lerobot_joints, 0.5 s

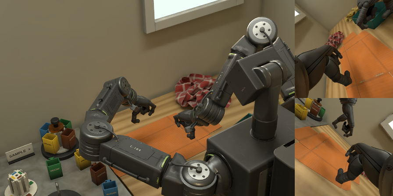R joints 129 12 -122 133 60 -72 129, 419 -7 123, 17 0 -98, 98 0 17, 28, tips 13 12 90, 13 68 91, 5 37 62, -8 34 56, -18 33 50. L joints 100 33 -102 82 124 -56 -43, 560 63 127, 0 0 -100, -14 99 0, 28, tips 13 -11 90, 13 -68 91, 5 -36 63, -8 -34 56, -17 -33 50. Torso joints 622. Base. Camera -640 781 1186, 70 -43 -57, -55 -83 -5
{"right_j1.pos": 129.1, "right_j2.pos": 11.7, "right_j3.pos": -122.1, "right_j4.pos": 133.3, "right_j5.pos": 60.0, "right_j6.pos": -72.3, "right_j7.pos": 128.7, "right_grip.pos": 34, "right_thumb_x.pos": 13.3, "right_thumb_y.pos": 11.7, "right_thumb_z.pos": 90.3, "right_index_x.pos": 13.3, "right_index_y.pos": 67.5, "right_index_z.pos": 91.0, "right_middle_x.pos": 5.1, "right_middle_y.pos": 36.5, "right_middle_z.pos": 62.3, "right_ring_x.pos": -8.2, "right_ring_y.pos": 33.7, "right_ring_z.pos": 55.6, "right_little_x.pos": -18.1, "right_little_y.pos": 33.0, "right_little_z.pos": 50.1, "left_j1.pos": 100.4, "left_j2.pos": 33.4, "left_j3.pos": -101.8, "left_j4.pos": 82.3, "left_j5.pos": 123.5, "left_j6.pos": -55.8, "left_j7.pos": -43.0, "left_grip.pos": 35, "left_thumb_x.pos": 12.6, "left_thumb_y.pos": -11.2, "left_thumb_z.pos": 90.4, "left_index_x.pos": 13.0, "left_index_y.pos": -67.5, "left_index_z.pos": 91.2, "left_middle_x.pos": 5.4, "left_middle_y.pos": -36.2, "left_middle_z.pos": 62.6, "left_ring_x.pos": -8.3, "left_ring_y.pos": -33.6, "left_ring_z.pos": 56.0, "left_little_x.pos": -17.4, "left_little_y.pos": -32.6, "left_little_z.pos": 50.2, "t1.pos": 621.8, "forward.pos": 0.0, "left.pos": 0.0, "turn_left.pos": 0.0}

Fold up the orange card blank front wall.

{"right_j1.pos": 127.1, "right_j2.pos": 14.2, "right_j3.pos": -125.7, "right_j4.pos": 135.8, "right_j5.pos": 54.4, "right_j6.pos": -72.4, "right_j7.pos": 130.6, "right_grip.pos": 34, "right_thumb_x.pos": 13.2, "right_thumb_y.pos": 11.4, "right_thumb_z.pos": 90.0, "right_index_x.pos": 13.4, "right_index_y.pos": 67.6, "right_index_z.pos": 91.0, "right_middle_x.pos": 5.1, "right_middle_y.pos": 36.5, "right_middle_z.pos": 61.6, "right_ring_x.pos": -8.2, "right_ring_y.pos": 33.7, "right_ring_z.pos": 54.9, "right_little_x.pos": -17.6, "right_little_y.pos": 33.0, "right_little_z.pos": 50.0, "left_j1.pos": 92.6, "left_j2.pos": 32.9, "left_j3.pos": -102.6, "left_j4.pos": 81.0, "left_j5.pos": 120.0, "left_j6.pos": -50.5, "left_j7.pos": -46.3, "left_grip.pos": 30, "left_thumb_x.pos": 12.6, "left_thumb_y.pos": -14.2, "left_thumb_z.pos": 90.4, "left_index_x.pos": 13.6, "left_index_y.pos": -62.9, "left_index_z.pos": 91.3, "left_middle_x.pos": 5.4, "left_middle_y.pos": -37.2, "left_middle_z.pos": 62.6, "left_ring_x.pos": -8.4, "left_ring_y.pos": -34.1, "left_ring_z.pos": 55.8, "left_little_x.pos": -17.6, "left_little_y.pos": -32.8, "left_little_z.pos": 49.8, "t1.pos": 622.1, "forward.pos": -0.1, "left.pos": 0.0, "turn_left.pos": 0.0}
